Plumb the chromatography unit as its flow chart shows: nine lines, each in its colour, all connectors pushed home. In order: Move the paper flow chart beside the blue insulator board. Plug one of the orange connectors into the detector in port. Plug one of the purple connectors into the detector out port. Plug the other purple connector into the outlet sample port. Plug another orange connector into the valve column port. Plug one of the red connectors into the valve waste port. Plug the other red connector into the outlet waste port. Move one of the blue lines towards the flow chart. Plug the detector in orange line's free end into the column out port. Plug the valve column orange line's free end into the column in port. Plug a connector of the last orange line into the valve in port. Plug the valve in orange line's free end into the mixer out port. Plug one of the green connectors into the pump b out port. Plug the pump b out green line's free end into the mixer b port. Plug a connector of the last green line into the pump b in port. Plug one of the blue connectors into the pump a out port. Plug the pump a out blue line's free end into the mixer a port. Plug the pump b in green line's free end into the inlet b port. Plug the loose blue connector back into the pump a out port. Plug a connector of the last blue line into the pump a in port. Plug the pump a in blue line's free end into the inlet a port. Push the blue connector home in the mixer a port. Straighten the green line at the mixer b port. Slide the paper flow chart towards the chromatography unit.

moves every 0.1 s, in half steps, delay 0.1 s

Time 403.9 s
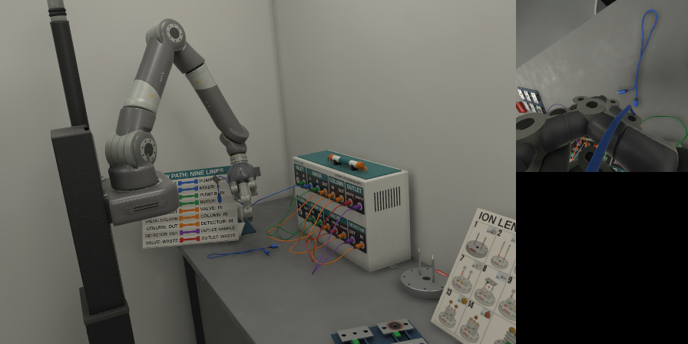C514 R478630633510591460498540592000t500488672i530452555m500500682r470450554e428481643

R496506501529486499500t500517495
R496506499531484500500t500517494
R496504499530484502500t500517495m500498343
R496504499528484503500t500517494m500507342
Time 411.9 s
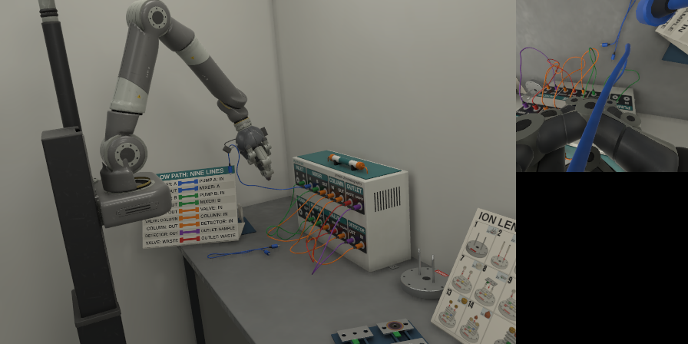C514 R496602651532594490468521592000t500479668i530451554m500492677r470450553e425468607

R526500511 B486500501
R526500511 B486500501
R526500511 B485500500
R528500514 B484500500
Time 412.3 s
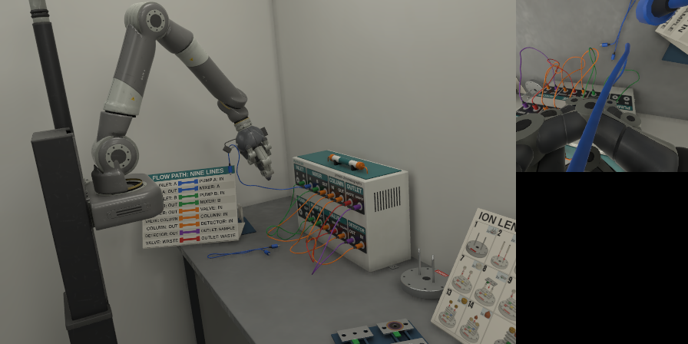C514 R496603651532594490468521592000t500479668i530451554m500492677r470450553e424470606

R530498514 B484500500
R530498512 B484500500
R530500512 B484500500
R528500512 B484500501
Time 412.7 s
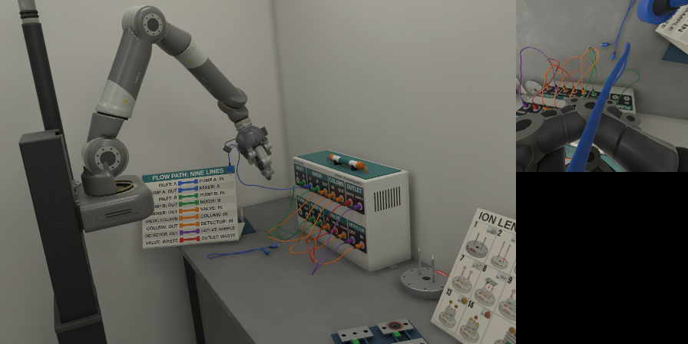C514 R496602651532594490468521592000t500479668i530451554m500492677r470450553e422472605

R528498513 B484500501
R528500514 B484500500
R526500511 B485500500
R526500511 B486500500
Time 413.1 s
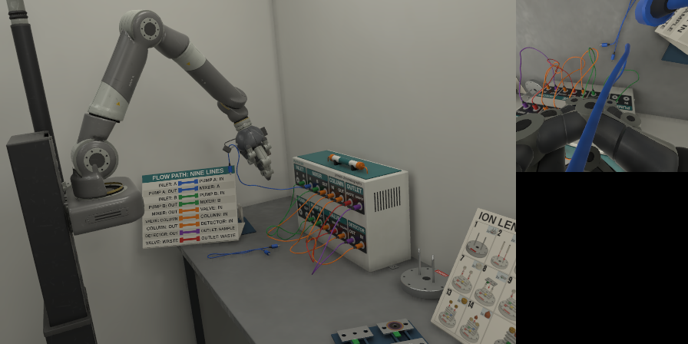C514 R496602651532594490468521592000t500479668i530451554m500492677r470450553e419474604

R524500511 B487500500
R522500510 B488500500
R521500508 B489500500
R519500508 B490500500
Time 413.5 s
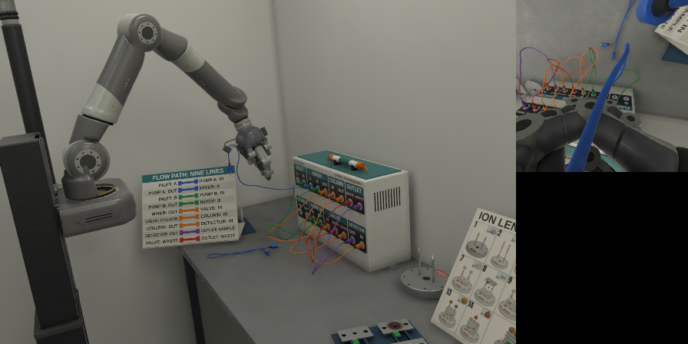C514 R496602651532594490468521592000t500479668i530451554m500492677r470450553e418477604

R515500507 B491500500
R511500506 B492500500
R511500504 B494500500
R507500503 B496500500
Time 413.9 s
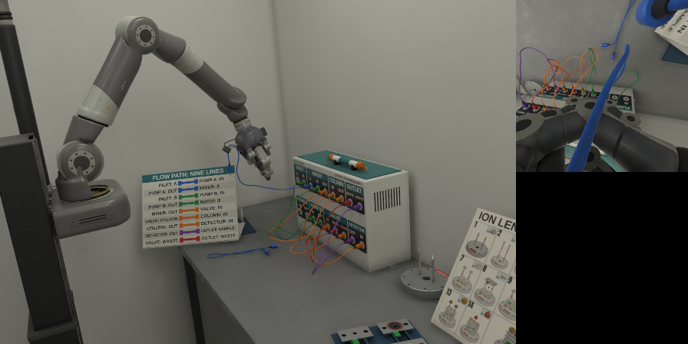C514 R495602651532594490468521592000t500479668i530451554m500492677r470450553e416478603

R506500501 B497500500
hold
hold
R502500500
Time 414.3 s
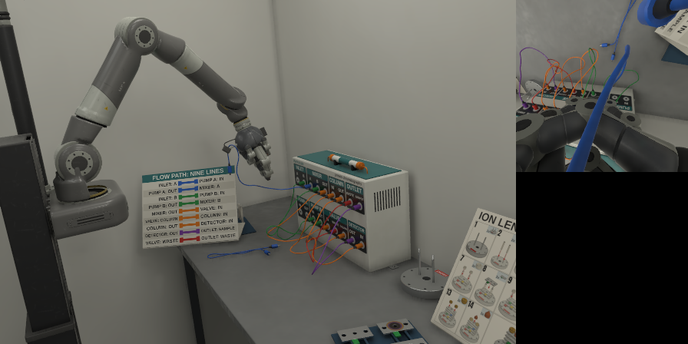C514 R495602651532594490468521592000t500479668i530451554m500492677r470450553e416479603

R502500500
hold
hold
hold
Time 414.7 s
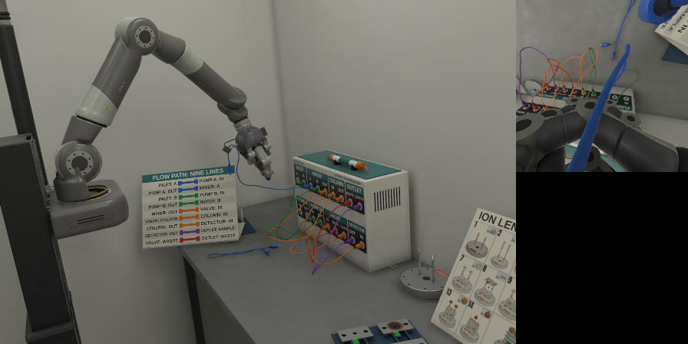C514 R496602651532594490468521592000t500479668i530451554m500492677r470450553e416479603

R498502502500498500500
R495502503502494502500
R489502506503490505500
R483504505505486507500
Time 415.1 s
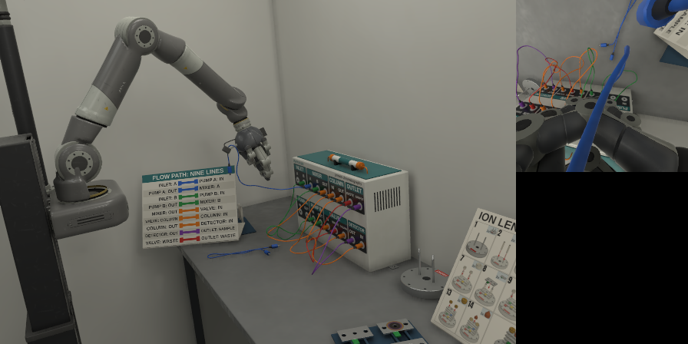C514 R495603652532594492465520591000t500479668i530451554m500492677r470450553e416479602

R476508510506478509500
R473510513506474509500
R468512516506470511500
R464514517507468516500
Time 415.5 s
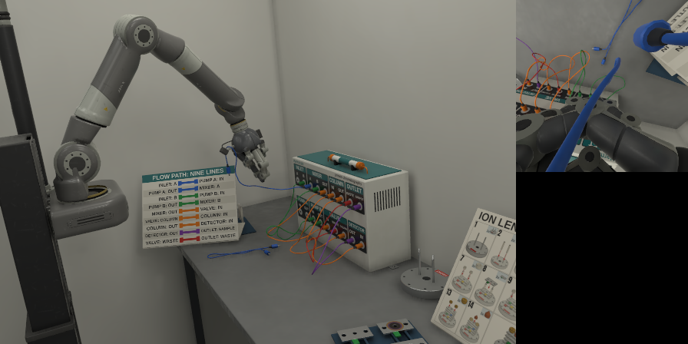C514 R489605654526597500448514585000t500479668i530451554m500492677r470450553e416478598

R464512516507468516500
R465512512505466515500
R462514507505468517500
R459516500505470517500
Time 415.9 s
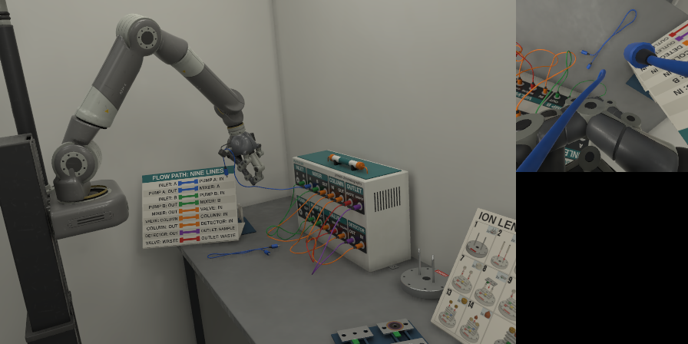C514 R481608658514599509428503569000t500479668i530451554m500492677r470450553e420479593

R457514492505470517500
R456512487505470517500
R454514483503472517500
R453516481503474517500
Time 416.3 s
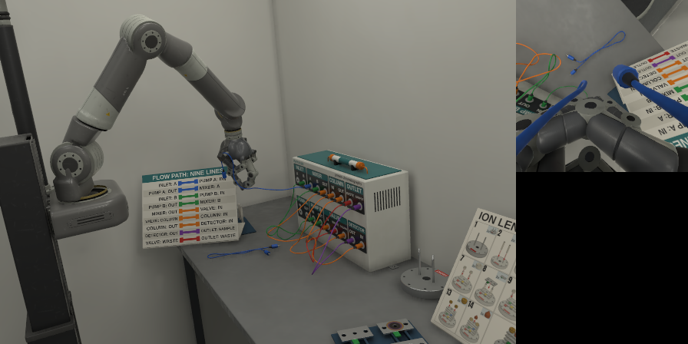C514 R471611656499599514414492551000t500479668i530451554m500492677r470450553e424481586

R453514479503474517500
R452514476501472518500
R451514478501472518500
R453516481501472516500
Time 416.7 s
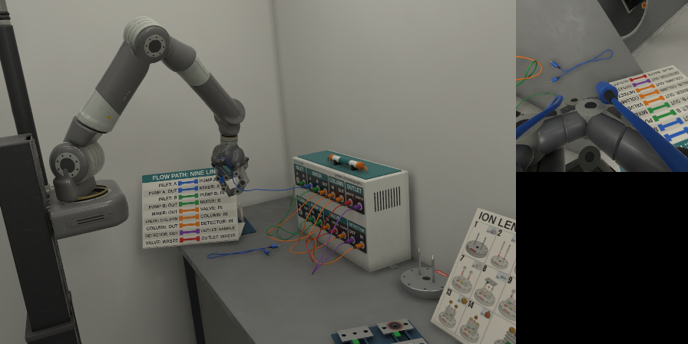C514 R460614651483598513407480532000t500479668i530451554m500492677r470450553e428483580

R453516479499472516500
R452514476497472518500t500516498m500502351
R452514476497474518500t500517498m500500350
R454514477497476516500t500518498m500499350
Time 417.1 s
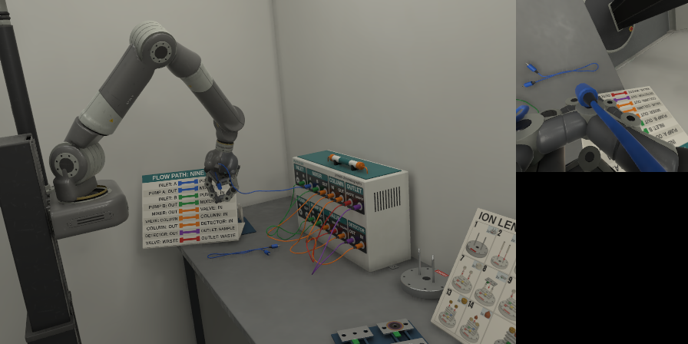C514 R448617646469595507406468512000t500479668i530451554m500492677r470450553e432487577

R450516474497478516500t500519498m500498350
R448516472497480516500t500519498
R447516467497482514500m500498350
R448516465497486514500t500517498m500498350
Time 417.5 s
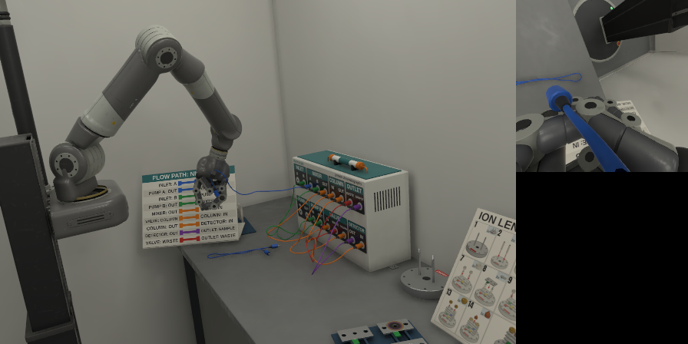C514 R437621640457590500410457497000t500480669i530451554m500493677r470450553e435490576

R446516463497488514500m500499350
R444516461497490514500t500516497m500500350
R444516461497492514500t500515497
R446516463498492512500m500501350
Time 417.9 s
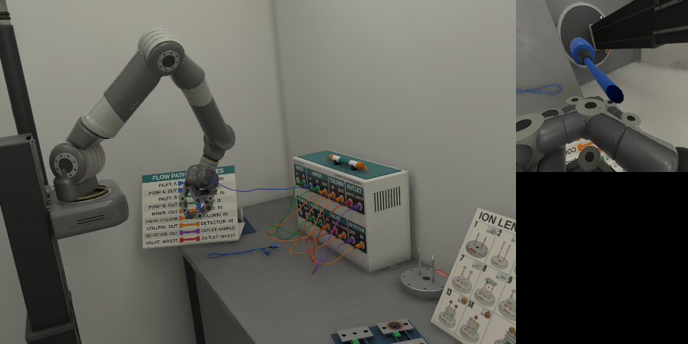C514 R425624632449586494415448490000t500480669i530451554m500493677r470450553e437492573

R450516466498490512500t500514497m500502350
R454514467498492512500m500503351
R461510472498494508500
R469508480499496506500
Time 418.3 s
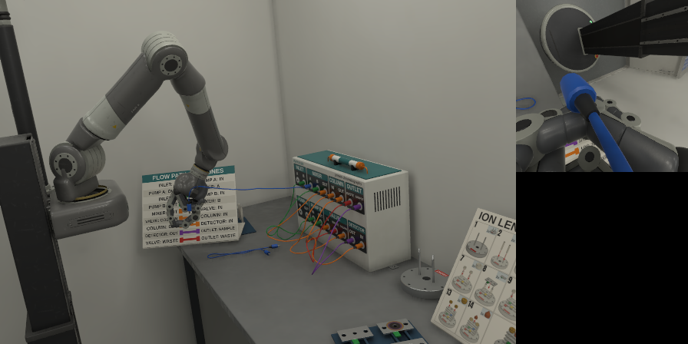C514 R414628624442580490421441486000t500479668i530451554m500492677r470450553e439495571

R480506488499496504500
R489504492
hold
hold
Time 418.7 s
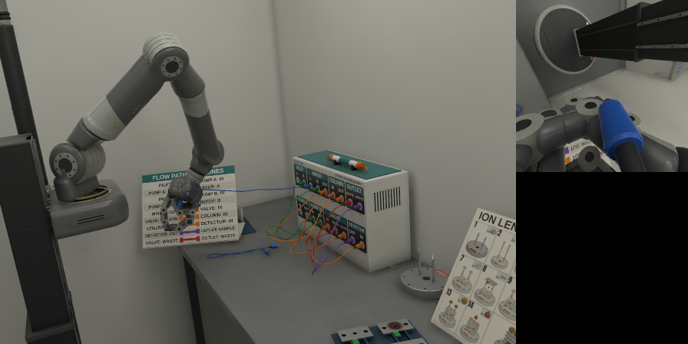C514 R410629621440579488423439484000t500479668i530451554m500492677r470450553e440496570

hold
hold
hold
hold
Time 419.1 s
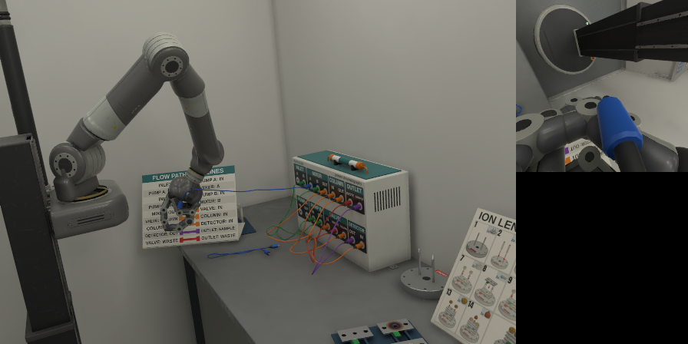C514 R410629621440579488423439484000t500479668i530451554m500492677r470450553e440496570

hold
R494498497
R489498494
R483498493500500500500
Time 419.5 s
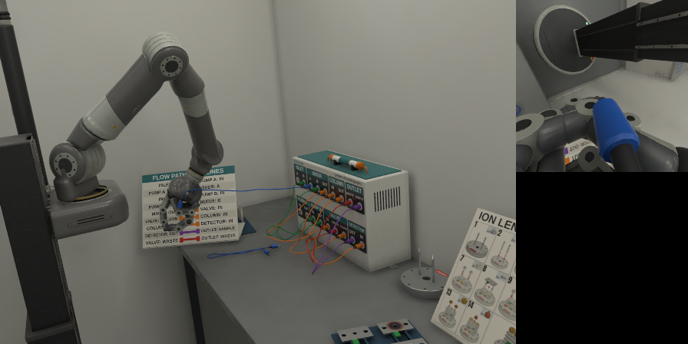C514 R409628621440579488423439484000t500479668i530451554m500492677r470450553e440495570

R480496490
R478494490
R478496490500500500500
R480496490
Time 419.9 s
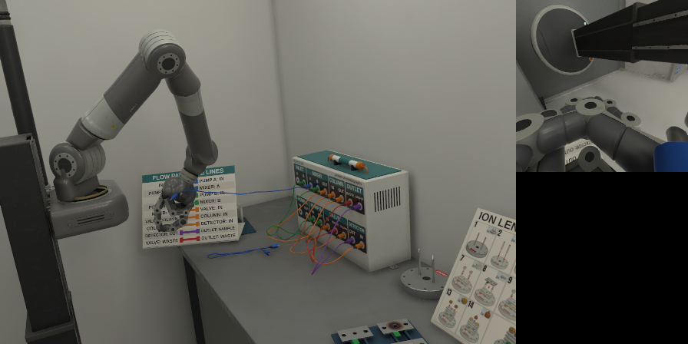C514 R404628619440579488423439484000t500479668i530451554m500492677r470450553e438494569

R482496490
R487498493
R489498494
hold
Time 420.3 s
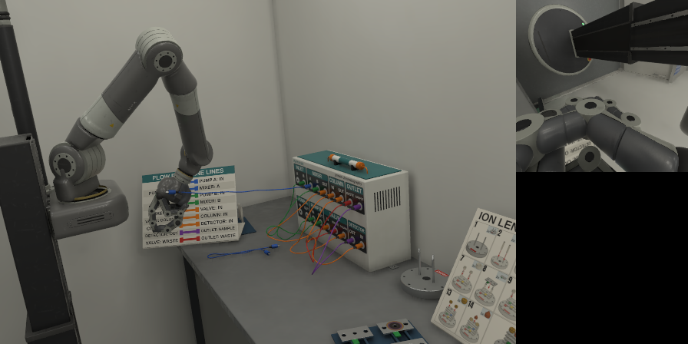C514 R401627617440579488423439484000t500479668i530451554m500492677r470450553e437492569

hold
hold
hold
hold
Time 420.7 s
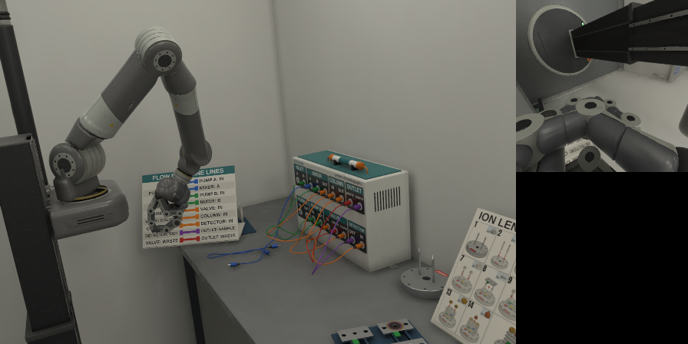C514 R400627617440579488423439484000t500479668i530451554m500492677r470450553e436492568

hold
hold
hold
hold
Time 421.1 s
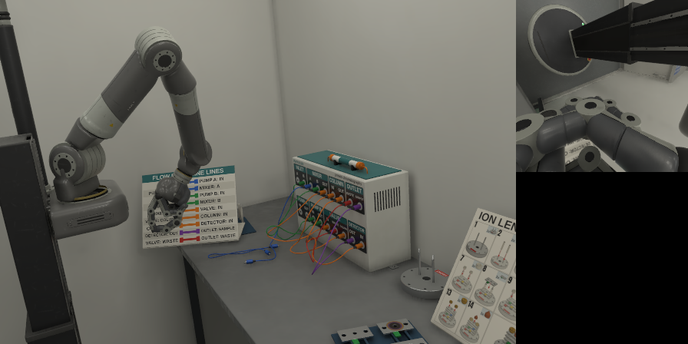C514 R400627617440579488423439484000t500479668i530451554m500492677r470450553e436492568

hold
R504498501500502498500
R510498500501504496500
R520496500502510492500
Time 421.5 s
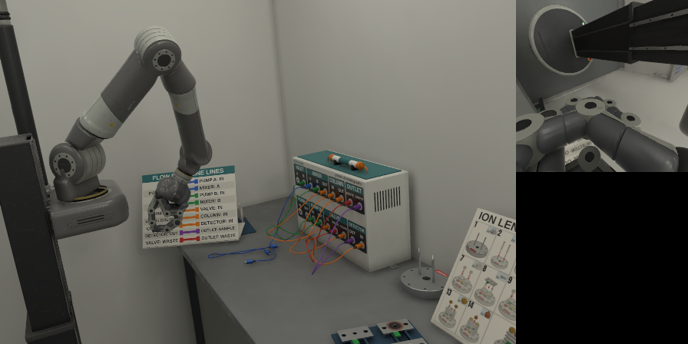C514 R401627617441580488422439485000t500479668i530451554m500492677r470450553e436491568

R531494500502514488500
R543490498501518482500
R553488498502524478500
R559488499501528476500
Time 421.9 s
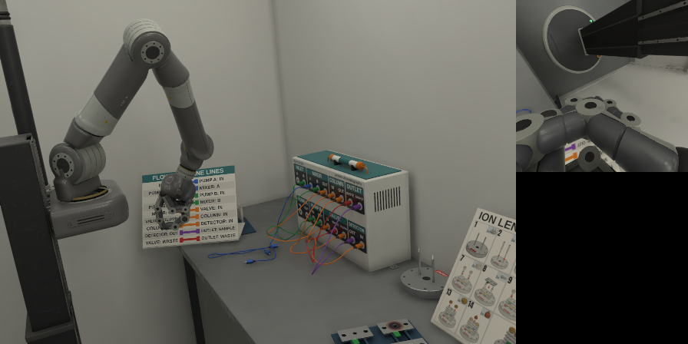C514 R409625617449586496414449494000t500479668i530451554m500492677r470450553e430486565

R565488498499528473500
R569486499499528473500
R567486501497530473500
R561488500495528475500
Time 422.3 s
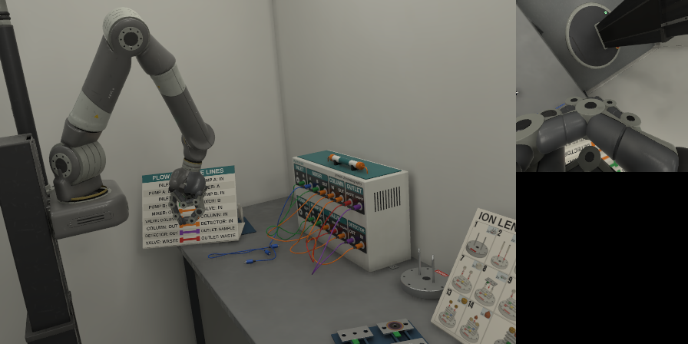C514 R424622617467594505407466514000t500479668i530451554m500492677r470450553e419478564

R555488500496524477500
R549490501496520481500
R537492499494516487500
R524496501496510491500
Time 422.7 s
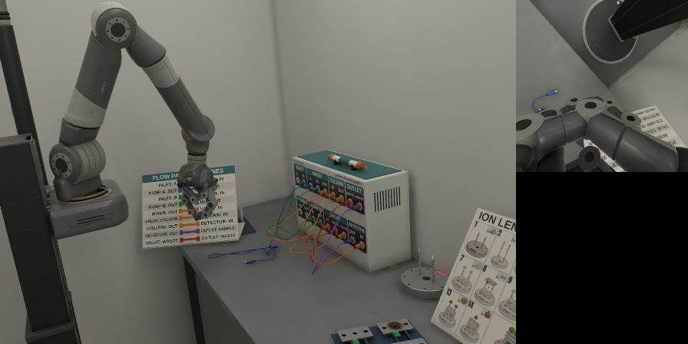C514 R436620617483598506407482532000t500479668i530451554m500492677r470450553e411473568

R515498499499506494500
R506498499501504496500
hold
hold
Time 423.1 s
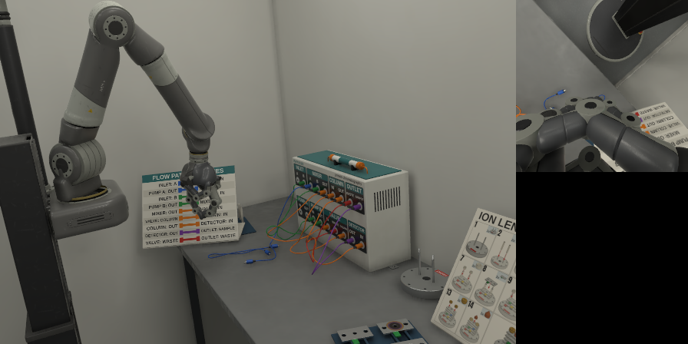C514 R439620617487599506408486536000t500479668i530451554m500492677r470450553e409472569

hold
Rt500509500i500520482m500489359r500525477
Rt500492510i500498516m500467390r500500510
Rt500462515i500504575m500470449r500501568
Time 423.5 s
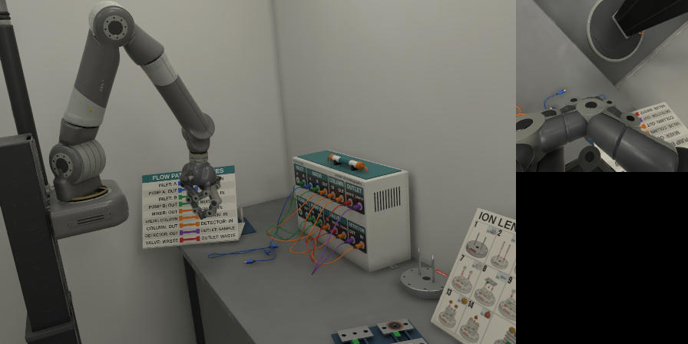C514 R439620617487599506408486536000t500477668i530451556m500491676r470450554e409472569

Rt500434510i500556620m500517499r500547618
Rt500434498i500637605m500599515r500625614
Rt500459490i500674532m500625532r500678540
Rt500482493m500589502
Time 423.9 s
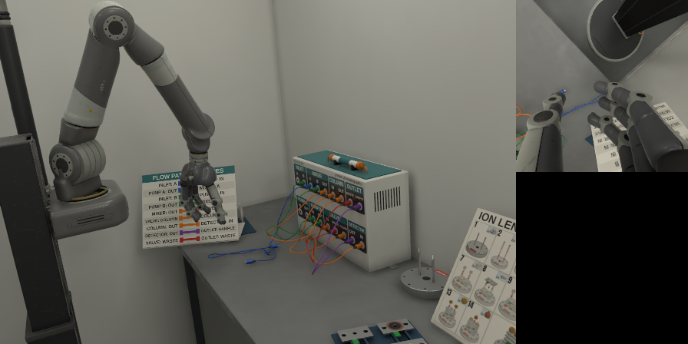C514 R439620617487599506408486536097t500414679i530529686m500534688r470518684e409472569

Rt500494497m500536489r500564475
R500500500t500499500m500511496r500518487
R500500500500502500500t500510501m500495498r500507493
R502500498498506500500t500514501m500488500
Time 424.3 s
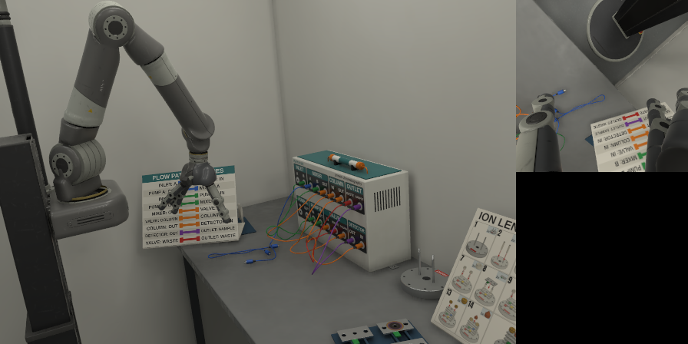C514 R439620617487599506408486536152t500403675i530624658m500593678r470620661e409472569

R502500498498516500500t500512500m500489499
R502500500500528500500t500510500m500493499
R500500500500540498500t500509500m500492499
R500500500500550498500t500508500m500490500
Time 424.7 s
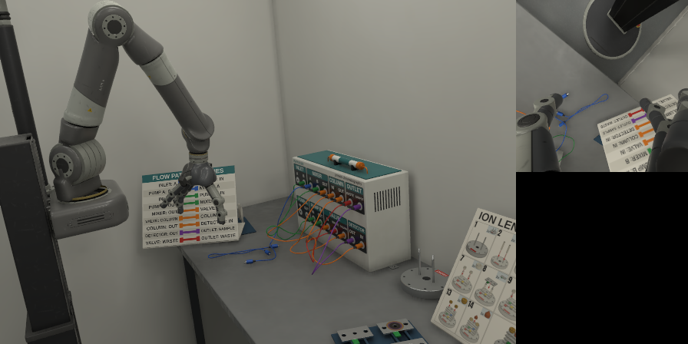C514 R440620617488599507415486551136t500419676i530624657m500578679r470619662e408471570

R500500500500560498500t500506500m500490500
R502500500500566498500t500506500m500489500
R502500500498570500500t500507500m500489500
R504500501498570500500t500507500m500489500
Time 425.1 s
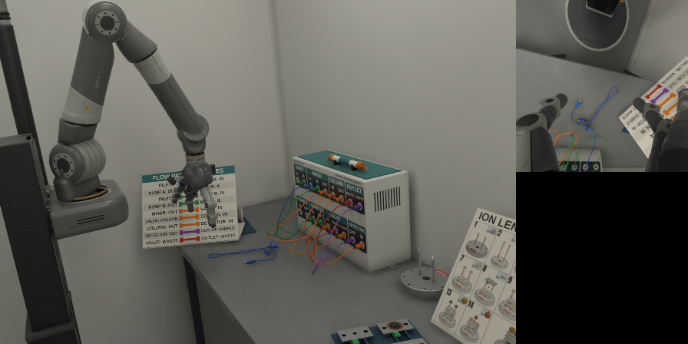C514 R440620617494599511448488585114t500428676i530624657m500565678r470619662e404469573

R504502499498570498500t500508500m500489500
R507502497498570498500t500508500m500489500
R509500498500572500500t500509500m500489498
R511500496500572500500t500509499m500488492
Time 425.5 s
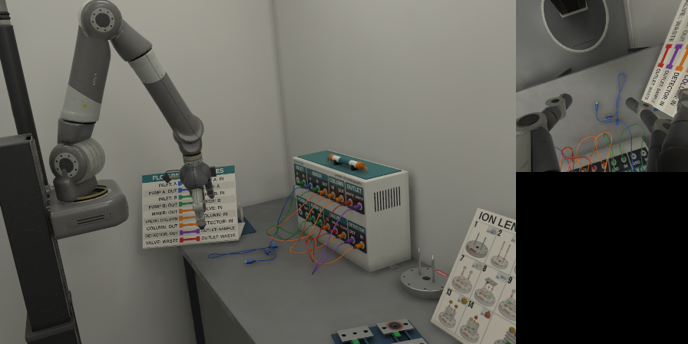C514 R441620617501599511500489599092t500436676i530624657m500552678r470619662e400467578

R513502494498570500500t500509499m500488487
R515504495498570500500t500509500m500488485
R518504493498570500500t500509500m500489489
R520502492498570502500t500512493m500490495
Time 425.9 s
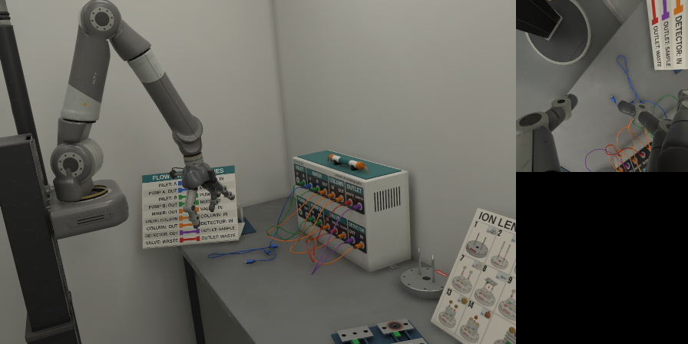C514 R445621616506599508553490584066t500446676i530624657m500535663r470619662e398467583

R522502492498570502500t500512488m500491498
R522504490498570500500t500512485m500494500
R522504490498570500500t500512488m500495500
R522506490498572502500t500509492m500495500
